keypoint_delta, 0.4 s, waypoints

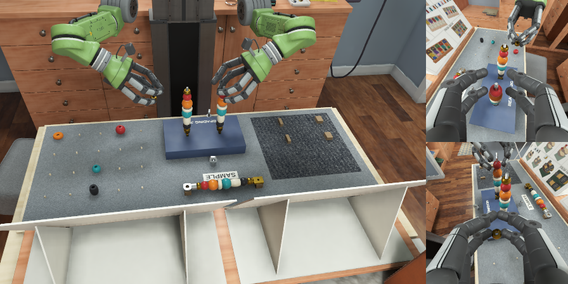R -127 583 759, 82 58 -2, -2 0 -100, 0, tips 18 -6 146, 18 8 146, -18 14 147, -18 -16 147. L 57 555 751, -78 57 -27, -33 0 94, 31, tips 18 23 147, 18 -23 147, -18 -24 146, -18 24 147. Base. Camera 757, 4 71 70, 100 -6 0

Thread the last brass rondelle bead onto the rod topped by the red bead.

R559431496501499501501499501t500502499i500496498m500494498r500505498 L537474501508513502514512495t500500499i500500500m500500500r500501500 B500500500
